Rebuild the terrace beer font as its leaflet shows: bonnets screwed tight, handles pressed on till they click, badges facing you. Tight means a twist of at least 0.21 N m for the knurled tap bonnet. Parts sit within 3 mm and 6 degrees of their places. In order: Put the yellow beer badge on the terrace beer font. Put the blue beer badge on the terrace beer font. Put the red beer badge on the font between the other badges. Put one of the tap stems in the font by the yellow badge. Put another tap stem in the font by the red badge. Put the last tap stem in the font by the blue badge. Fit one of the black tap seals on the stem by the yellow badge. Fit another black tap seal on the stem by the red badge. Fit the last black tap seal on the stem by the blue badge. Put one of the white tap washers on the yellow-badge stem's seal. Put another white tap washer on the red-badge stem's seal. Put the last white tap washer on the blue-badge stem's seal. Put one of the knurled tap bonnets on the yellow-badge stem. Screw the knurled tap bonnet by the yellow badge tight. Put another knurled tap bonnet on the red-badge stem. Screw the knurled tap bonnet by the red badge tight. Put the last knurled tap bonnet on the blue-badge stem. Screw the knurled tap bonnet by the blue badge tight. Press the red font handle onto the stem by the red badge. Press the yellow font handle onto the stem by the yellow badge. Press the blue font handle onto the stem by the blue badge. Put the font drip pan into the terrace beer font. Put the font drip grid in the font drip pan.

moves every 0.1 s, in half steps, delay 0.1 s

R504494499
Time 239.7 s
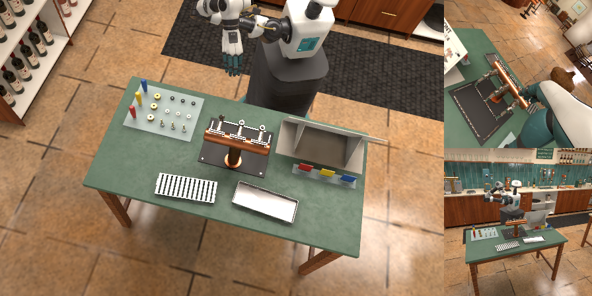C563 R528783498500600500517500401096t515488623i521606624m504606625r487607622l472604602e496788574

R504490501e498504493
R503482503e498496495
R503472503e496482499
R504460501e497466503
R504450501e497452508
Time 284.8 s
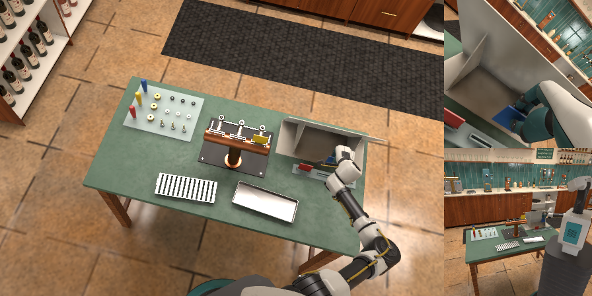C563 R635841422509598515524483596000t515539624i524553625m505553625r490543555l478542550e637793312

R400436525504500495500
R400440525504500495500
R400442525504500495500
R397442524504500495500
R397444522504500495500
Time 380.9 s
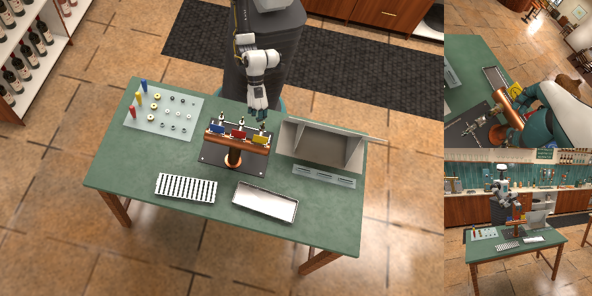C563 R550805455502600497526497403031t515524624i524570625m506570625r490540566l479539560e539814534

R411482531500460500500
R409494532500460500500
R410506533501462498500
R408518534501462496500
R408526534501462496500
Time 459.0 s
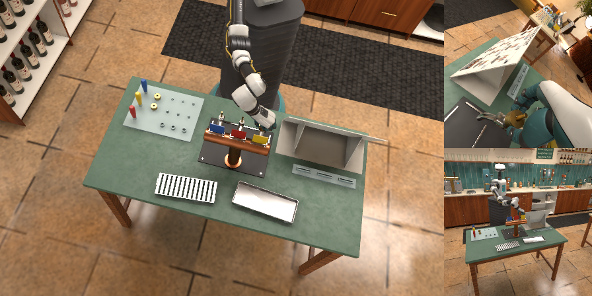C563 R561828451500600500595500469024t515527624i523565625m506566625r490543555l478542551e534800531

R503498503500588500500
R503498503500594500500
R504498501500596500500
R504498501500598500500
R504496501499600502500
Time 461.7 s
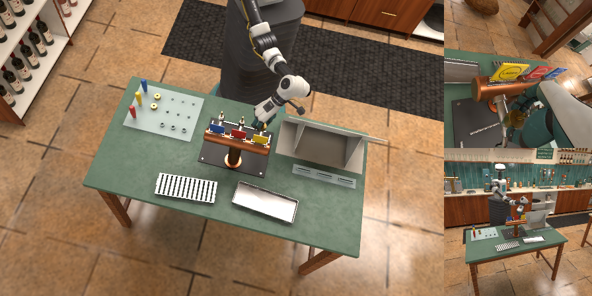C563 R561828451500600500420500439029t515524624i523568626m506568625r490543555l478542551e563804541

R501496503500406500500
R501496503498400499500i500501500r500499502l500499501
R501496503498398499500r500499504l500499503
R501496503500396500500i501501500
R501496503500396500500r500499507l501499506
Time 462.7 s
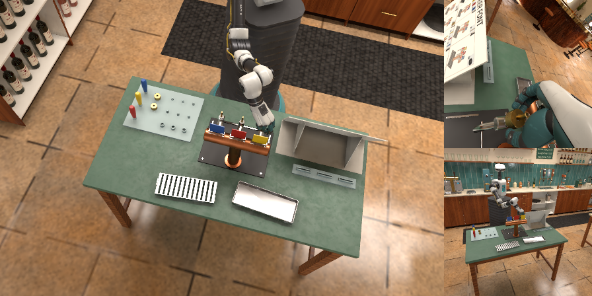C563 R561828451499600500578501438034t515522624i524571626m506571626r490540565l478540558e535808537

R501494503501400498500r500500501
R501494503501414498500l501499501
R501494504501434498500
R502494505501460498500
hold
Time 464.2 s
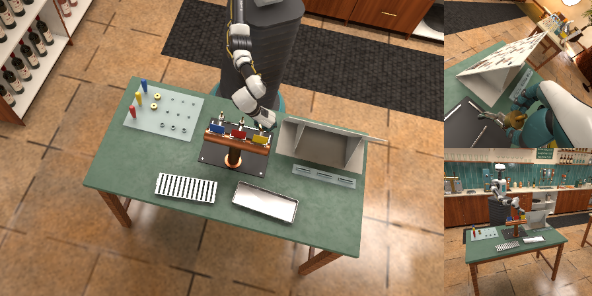C563 R562828451500600500598500478026t514525624i524565625m506566625r490540566l479539559e534798530

R501496504500592500500t502517496i498492498m500491497r500500497l501500497
R501496503500600500500t502515496r500500497l501501497
R501496503500602500500r500500497
R501498503500602500500i499491497r500500497l500500498
R501498503499602502500r500500497l500500498
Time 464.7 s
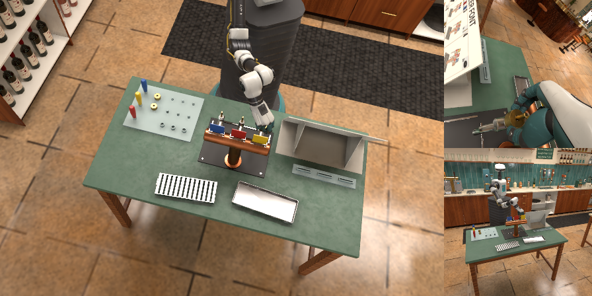C563 R561828451501600500545500411024t515527624i524566625m506566625r490540561l479540555e540813542

R501498503499602502500
R501496503499602502500r500501497l500501498
R501496504502602501500
R501496504502602501500
R501496504501602503500r499501499l500501499
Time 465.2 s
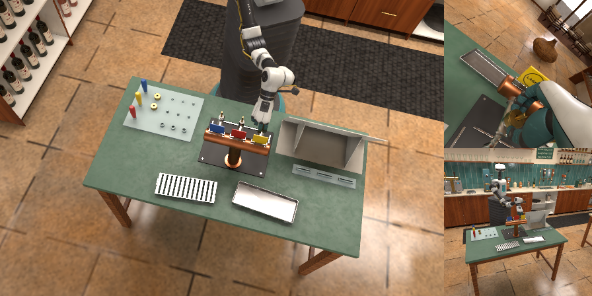C563 R561828451501600500456501410024t516527624i524565625m507566625r491541557l479540552e557812545

R501496504501598503500
R501496504499586502500
R501496504499566502500r500501499l500501499
R501496504500538500500
R501496504500514500500
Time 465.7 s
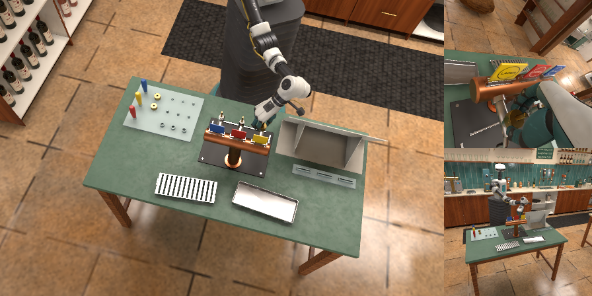C563 R561828450500600500410500457024t516526624i524565625m507566625r490542556l478542551e565799538

hold
hold
R501496504500496500500t501512497i498494499m499494498r500501500
R501496504500488500500t500504499i499498499m500498499r500501500
R501496504500470500500t500499500i500501500m500501500r500499500
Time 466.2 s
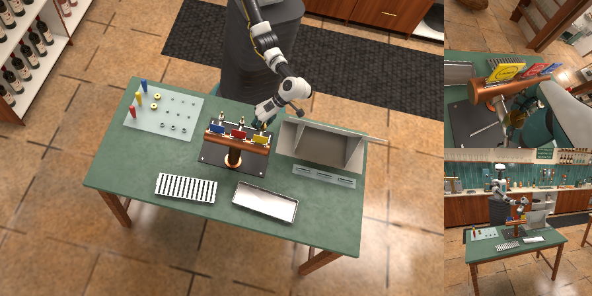C563 R561828451500600500411500455025t516526624i524566625m506566625r490543556l478542551e565800538

R501496504500448500500t500497500i501503500m501503500r500499500
R501496503500422500500t499497500m500503500
R501496503500406500500i500502500
R501498503500398500500m500501500
R501498503500398500500
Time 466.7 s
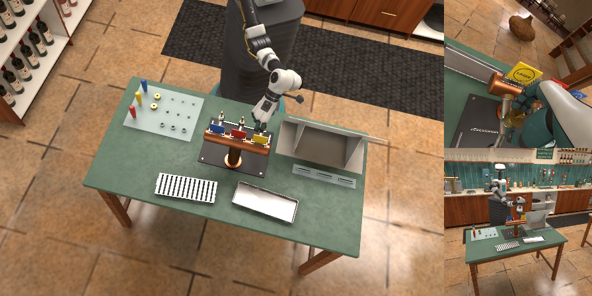C563 R561828451500600500461500408031t516523624i525569625m506569625r490542556l478542551e557812545

R502496501500398500500i500501500m500502500r500500501l500499501
R501494503500396500500r500499502
R501496503499398497500r500500503l500498504
R501496503499398497500t499500500i499501500r500499503
R501494503501398498500
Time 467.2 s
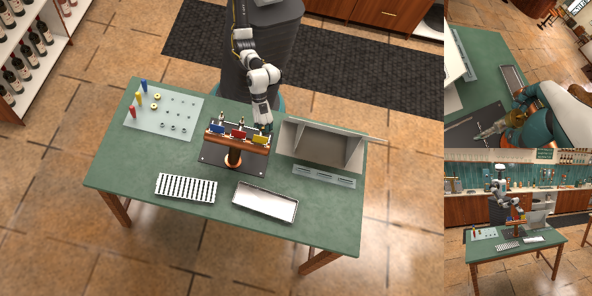C563 R561828451499600500550500413033t516523624i524570625m506571625r490541559l478540554e539813542

R501494503501396498500r500499506l501498503
R501496503501398498500l501498503
R501496503501400498500l501499503
R503494503501412498500r500500502
R501494503501434498500
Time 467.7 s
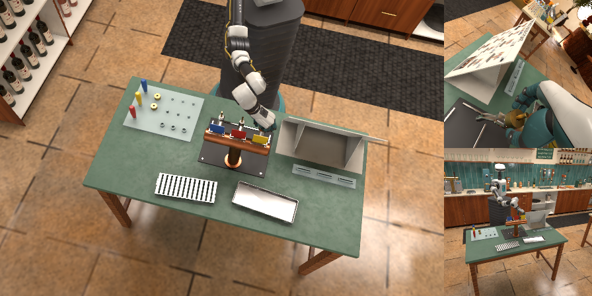C563 R561828450500600500599500485033t515523624i524571625m506571625r490540565l479538558e535796529

R502494505500464500500r500500501l500501501
R500494506500486500500
Rl500500501
hold
R501496503t500504500i500495500m500495500
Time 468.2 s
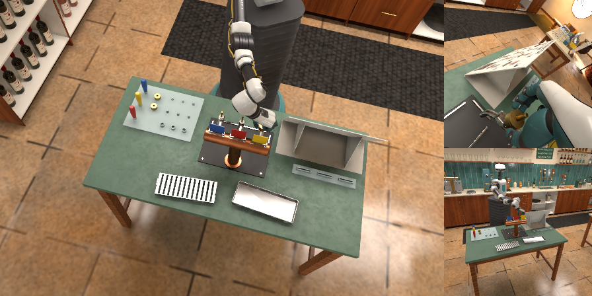C563 R561828451500600500600500502033t515523624i524571625m506571625r490540566l479539559e537789525

R501496503500504500500
R503496503500506500500i500495500m500495500
R501496504499508502500t500499500i500495500m500499500
R501496504499514502500t500503500i500499500m500498500
R501496504500532500500t501510498i499496499m500495498r500500498l500501498
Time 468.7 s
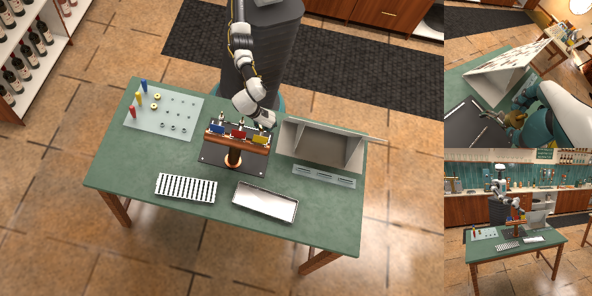C563 R562828451500600500600500495028t515524624i524566626m506567626r490540566l479539559e536792527

R499498504500552500500t501516496i499495498m500493497r500500497l501500497
R501498503500574500500t502512497m500494497l501501497
R501498503500590500500t502512497i499493498m499492497r500500497l501501497
R503496503498600499500t502513497i499492498r500500497
R501496503500602500500t502515496i499491498m499491497l500500498
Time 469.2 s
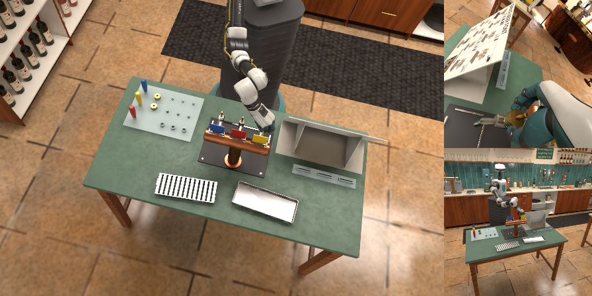C563 R561828451500600500574500433024t515527624i524566625m506567625r490540562l479540555e535809538

R501496503500602500500t502516496m500491497r500500497l500500498
R501498503499602502500l500500498
R501498503499602502500r500501497l500501498
R501496503501602503500
R501498503502602501500
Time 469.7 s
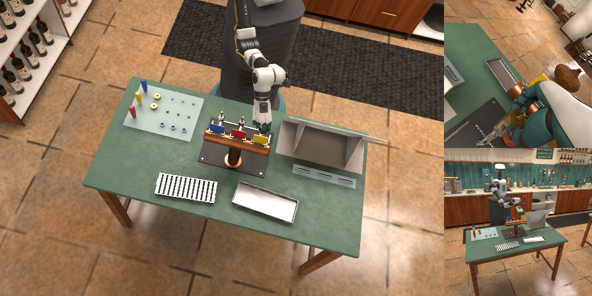C563 R561828451501600500492500400024t515527624i525566625m506566625r490541558l479541552e551815545

R501498503501602503500i498491497r499501498l500501499
R501496504501602503500
R501496504499600502500
R501496504499586502500t501514496i498492498m500492498r500502499
R501496504499566502500t501516496i498491498
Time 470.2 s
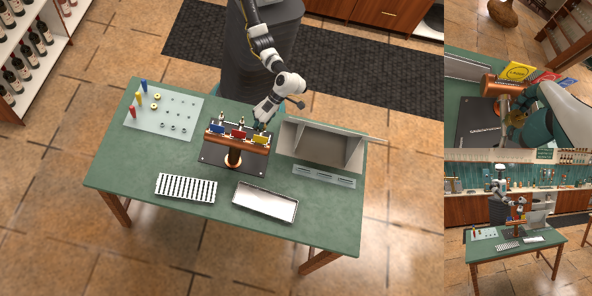C563 R561828450500600500418500443024t516527624i524566625m506566625r490542556l478542551e564803540

R501496504500538500500t501514496i498492498m500493498
Rt501511497i499493498m500494498
R501496504500502500500t501513497i499492498m500493498
Rt501515496m500492497
R501496504t501512497i499494498m499494498
R501496504500496500500t500504499i499498499m500498499
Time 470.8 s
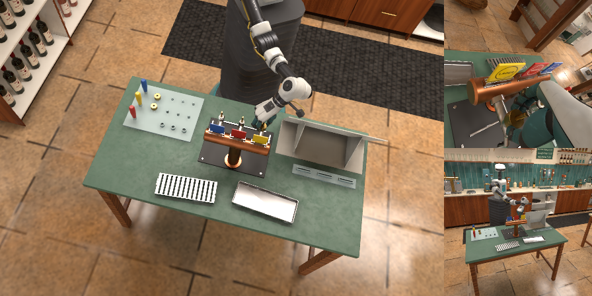C563 R561828451500600499409500458024t516527624i524566625m507566625r490543556l478542551e565799538

R501496504500488500500t500499500i500501500m500501500
R501496504501468498500t500497500i500503500m500503500
R501498503501446498500t499496500i500504500m500504500
R501498503500424500500
R501496503500408500500t500499500
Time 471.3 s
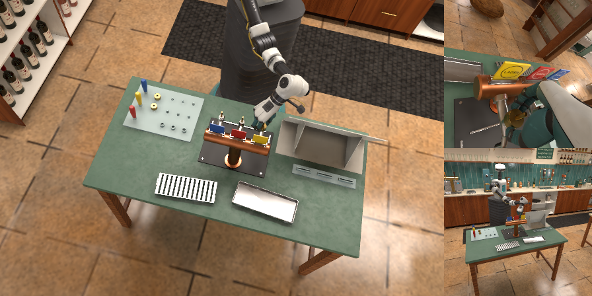C563 R561828451501600500425501434031t516523624i524570625m506570626r490543556l478542551e562807542

R501496503500400500500m500502500r500498503l500499501
R501496503498396499500t499500500m500501500r500499503l501498505
R501496503498396499500r500498507l500499504
R501496503498398499500i499501500r500499503l500499503
R501496503500396500500r500500502l500500502
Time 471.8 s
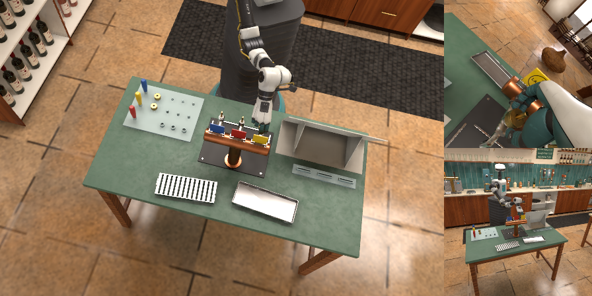C563 R561828451500600500506500400034t515523624i524571625m507572626r490541561l478540555e547815545

R501494503501396498500r500500502
R501494503501396498500l500500502
R501496503501398498500
R501494503501398498500r500500502l500500502
R501494503501400498500r500500502
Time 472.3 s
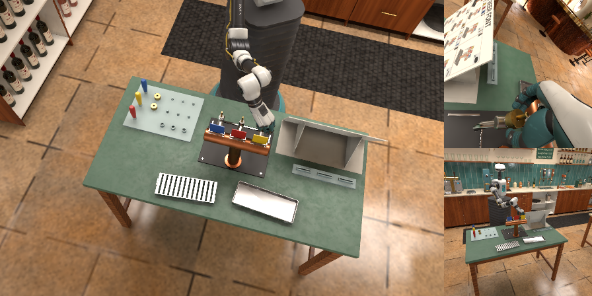C563 R561828451499600500583501445034t515523624i523572625m507572626r490541563l478540558e534805534

R501494503501412498500l501500501
R501494503501432498500r500499501
R502494505501462498500r500499501l501499501
R501494504500486500500
hold
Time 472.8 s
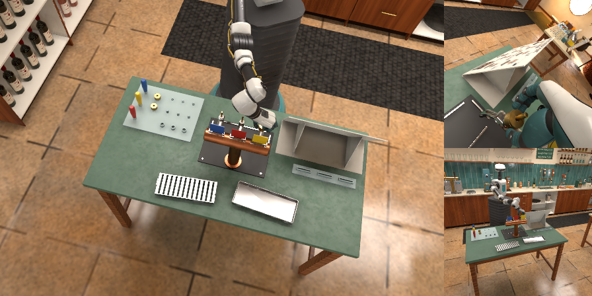C563 R562828451500600500600500501034t515522624i523572625m507572626r490540566l479539559e537789525

R501496504
hold
hold
R501496503500502500500t500504500i500495500m500494500
R501496503500506500500
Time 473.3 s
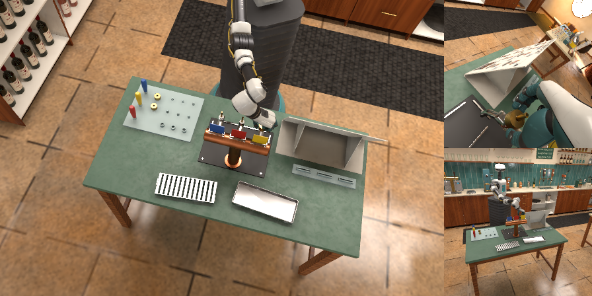C563 R561828451500600500600500501033t515523624i523571625m507571626r490540566l479539560e537789525

R501496504500508500500t500504500m500494500
R501496504500512500500t500499500i500495500
R501496504500530500500i500495500m500499499
R501498504500552500500t501501500i500499500m500498499
R499498504499576502500t501509498i500498499m500495498r500500499l500500499
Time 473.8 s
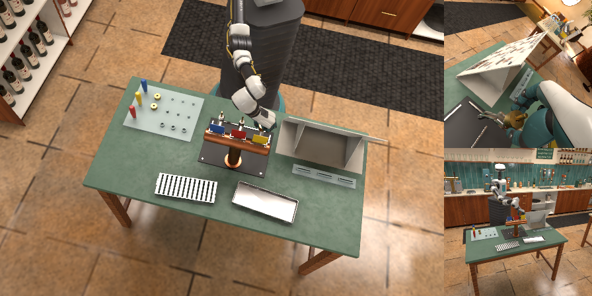C563 R562828451500600500597500478028t514523624i524565626m507567626r490540566l479539560e534798530

R499498502499592502500t502516496i499496498m499492497r500500497l500500497
R501498503498600499500t502518495i499492497m499490496l501500497
R501496503498602499500r500500497
R501496503500600500500m500490497r500500497l501501497
R501496503500602500500t501515496
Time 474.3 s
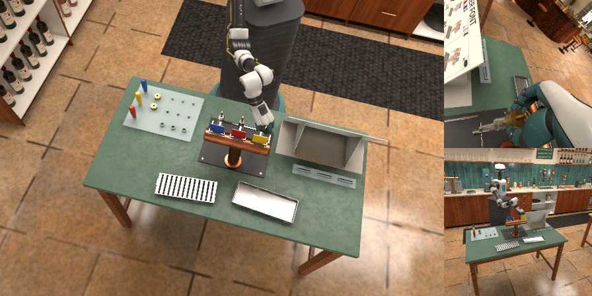C563 R561828451501600500545500411024t515527624i524566625m506566625r490540562l479539556e540814542

R501496503500602500500i498492498r500500497
R501496503501602503500r500500497l500500498
R501496504501602503500
R501496504501602503500r500501497l500500498
R501496504501602503500
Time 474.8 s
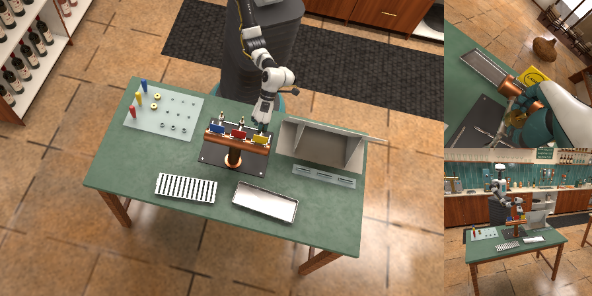C563 R561828451501600500456500410024t516527624i524566625m506566626r491540558l479540553e558812545

R501496504501598503500
R501496504499586502500t500515496r499501499l500501499
R501496504500566500500
R501496504500538500500
Rr500502499l500501499
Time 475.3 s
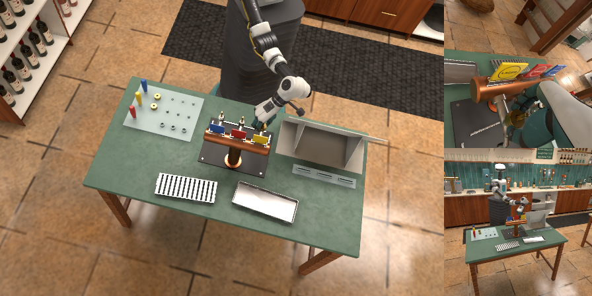C563 R561828450500600500410500457024t516527624i524566625m506566626r490541557l479541551e565799538

R501496504500502500500
hold
Rt499512497i499494498m500493497
R501496504500496500500t500504499i500498499m500498499
R501496504500488500500t500499500i500501500m500501500r500499500
R501496504500468500500t500497500i500503500m500503500
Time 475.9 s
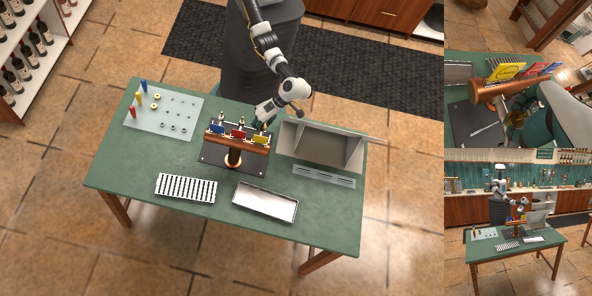C563 R561828450500600500410500457025t516526624i524566625m506566625r490543556l478542551e565799538

R501496504500446500500t499497500i500503500m500503500
R501496503500424500500
R501496503500408500500t500499500i500501500
R499498502500398500500m500502500r500499502l500499501
R499496502500398500500i500501500r500497503l501498505
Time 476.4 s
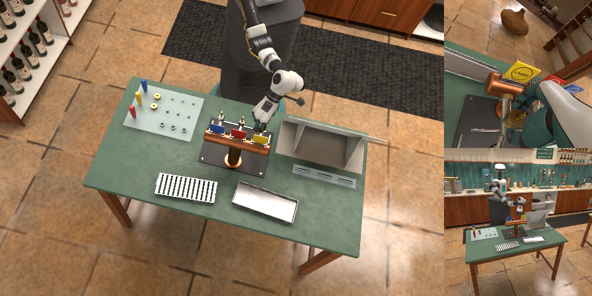C563 R561828451500600500452500412032t515523624i524570625m506570626r490542556l478542551e557812545

R501496503500398500500r500499506l500499504
R503496503498398499500t499499501l501498504
R503496503499396497500r500500503l500499504
R501494503501398498500r500500502l501499504
R501494503501398498500r500500502
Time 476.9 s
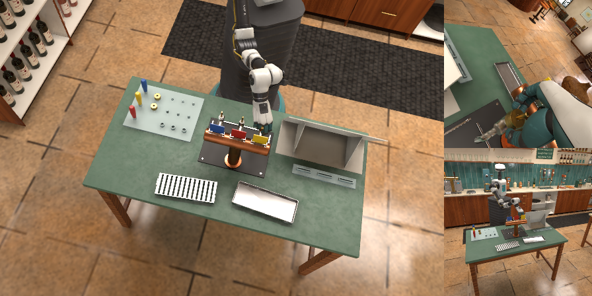C563 R561828451499600500542500409034t515522625i524571625m506571626r490540562l479539557e539813542

R501496503501398498500r500500502
R501496503501398498500r500500502l500500501
R501494503501400498500r500500502
R501494503501412498500
R501494504500434500500
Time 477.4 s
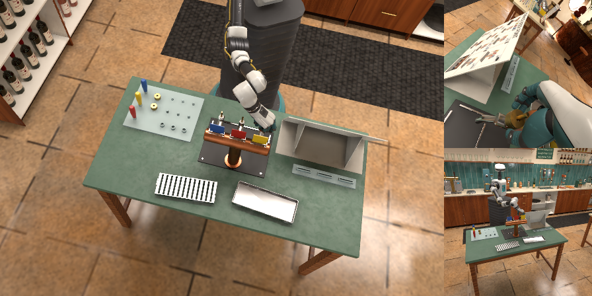C563 R561828450500600500597500477034t515522625i524571625m506571626r490540565l479539559e535796529

R502494505500462500500
R501494504500486500500
hold
hold
R501498504500504500500t500507500i500496501m500494500
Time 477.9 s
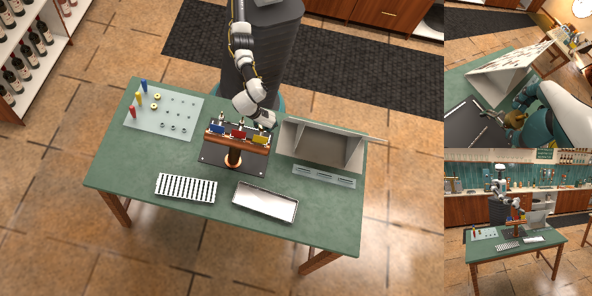C563 R561828451500600500600500501034t515522625i524571625m506571626r490540566l479539559e537789525

R501498503500506500500
R501496503500508500500i500495500
R503494503500512500500t500501499i500493499m500499499
R502496505500530500500t500504499i499497499m500498499
R501496504500552500500t501511497i499496499m500495498r500500499l500500499
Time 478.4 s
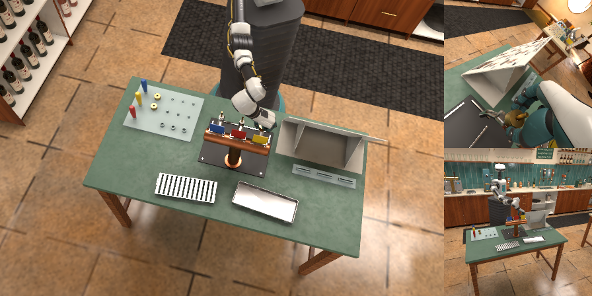C563 R562828451500600500600500493027t515525625i524566626m506567626r490540566l479539559e535794528

R499496504500576500500t502518496i499495499m500493498r500500497l501500497
R501496503500592500500t503516496
R503496503500602500500i499492498m499492498r500500497
R503496503500602500500t503516495i498491497m499491497r500500497l501501497
R503496503499602502500t503518495i498490497m499490497
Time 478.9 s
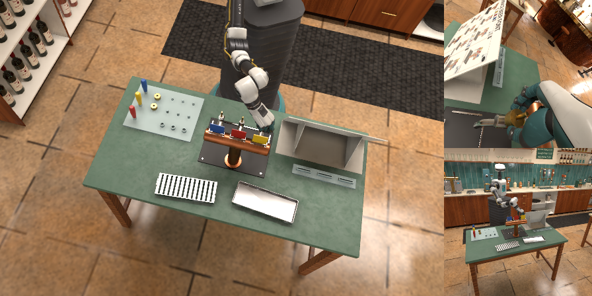C563 R561828451501600500567500426024t515528625i525566626m506567626r490540562l479539557e537812540

R503496503499602502500r500500497
R501496503499602502500r500500497l500500498
R501496503500602500500l500500498
R501496503502602501500
R501496503501602503500r499501498l500501499
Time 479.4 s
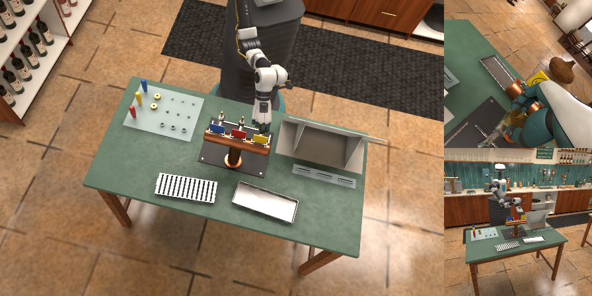C563 R561828451501600500482500402024t515527625i524566626m506566626r491540558l479540553e554814546

R501496503501602503500
R501496503501600503500
R501496503501586503500t501519495r500501499l500501499
R501496504499566502500
R501496504500538500500
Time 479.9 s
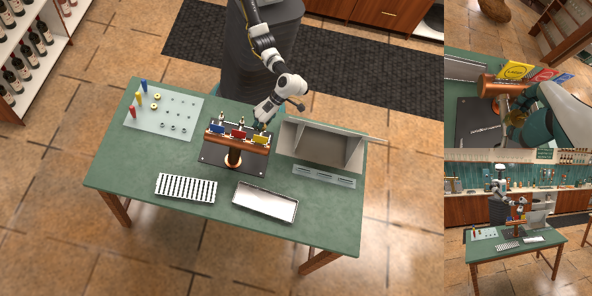C563 R562828451500600500414500448024t515527625i524566625m506566626r490541557l478541552e565800539

Rr500502499
R499496504500502500500
hold
R501496504t501514496i499493498m500494498
R501496504500496500500t500505499i499498499m500498499
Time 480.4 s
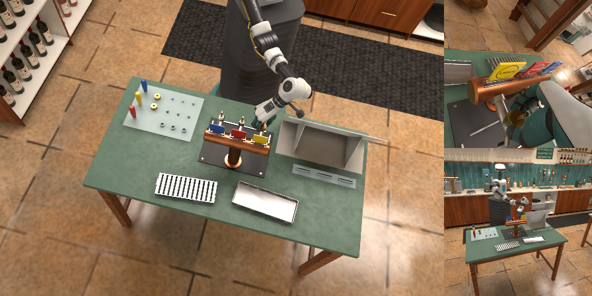C563 R561828451500600500409500458024t515527625i524566625m506566626r490543556l478541551e565799538

R501496504500488500500t500499500i500501500m500501500r500499500
R501496504500468500500t500497500i500503500m500503500
R501496503500448500500t499495500i500505500m500505500
R501496503500424500500t499495500i500505500m500506500r500499504l500500503
R501496503500408500500t499497500i499503500m500503500l500499503
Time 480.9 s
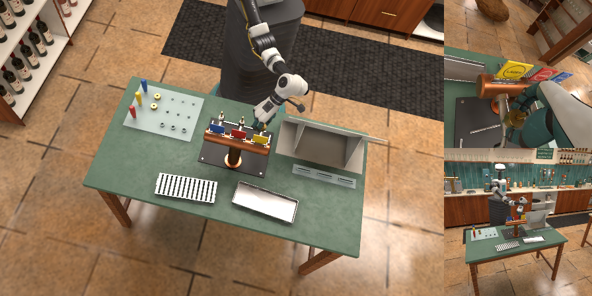C563 R561828451500600500431500428034t515522625i524571625m506571626r490542557l478541552e562807542

R501498503498400499500t500500499i499500500r500499507l501498506
R501496503498398499500l500499503
R501496503500396500500l500500503
R501496503500396500500r500500502l500500502
R501496503501396498500r500500502
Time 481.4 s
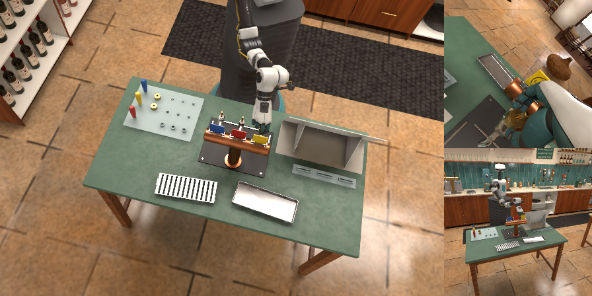C563 R561829451499600500515500401034t515522624i523571625m506572626r490541564l478540557e547815545

R501496503501396498500
R501494503501398498500r500500502l500500501
R501496503501398498500
R501494503501398498500
R501496503501402498500l501499501
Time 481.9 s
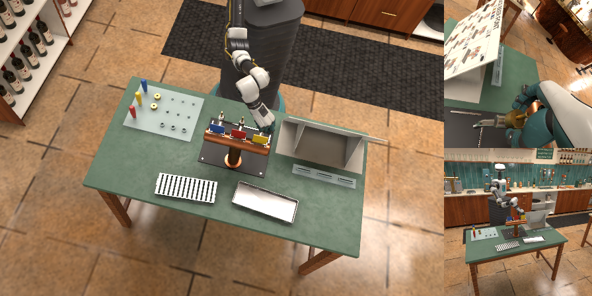C563 R561829451499600500588501453034t515522624i523571625m506572626r490541566l478540559e534805534

R501494503501414498500
R501494504501434498500
R502494505500462500500
R502494505500486500500
hold
